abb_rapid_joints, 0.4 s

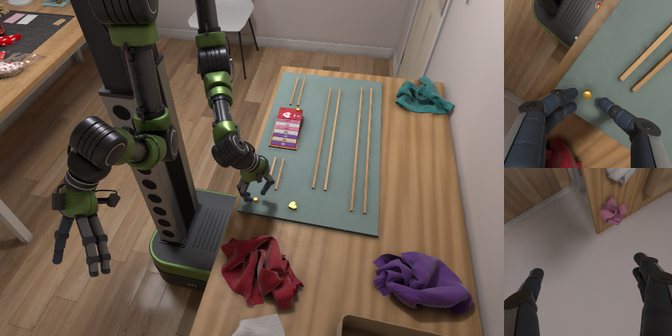R joints 78 5 135 -35 -111 -65, 119 -688 355, 16 -74 -65, 90 -16 41, 126, tips 0 -75 146, 12 74 147, -12 74 147. L joints -66 24 62 -39 -93 -79, 351 -227 49, 0 0 -100, 83 56 0, 30, tips 0 24 145, 12 -23 147, -12 -23 147. Torso joints 779. Base. Camera 547 -933 985, -19 64 -74, 97 24 -4
T_ROB_R: MoveAbsJ [78.2,5.1,135.4,-35.3,-111.1,-64.9], vmax, fine, tool0;
T_ROB_R: g_MoveTo 126.1;
T_ROB_R: Set_thumb [0.0,-74.8,145.6];
T_ROB_R: Set_index [11.5,73.6,146.7];
T_ROB_R: Set_middle [-11.5,73.6,146.7];
T_ROB_L: MoveAbsJ [-66.4,24.4,61.6,-39.2,-93.3,-79.2], vmax, fine, tool0;
T_ROB_L: g_MoveTo 30.3;
T_ROB_L: Set_thumb [0.0,24.3,145.2];
T_ROB_L: Set_index [11.5,-22.9,146.9];
T_ROB_L: Set_middle [-11.5,-23.4,146.9];
Set_torso [778.5];
Set_base [0.0,0.0,0.0];

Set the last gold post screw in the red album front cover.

T_ROB_L: MoveAbsJ [-66.3,25.3,56.4,-39.1,-89.8,-76.4], vmax, fine, tool0;
T_ROB_L: g_MoveTo 30.4;
T_ROB_L: Set_thumb [0.0,24.3,145.1];
T_ROB_L: Set_index [11.5,-22.7,146.9];
T_ROB_L: Set_middle [-11.5,-23.1,147.0];
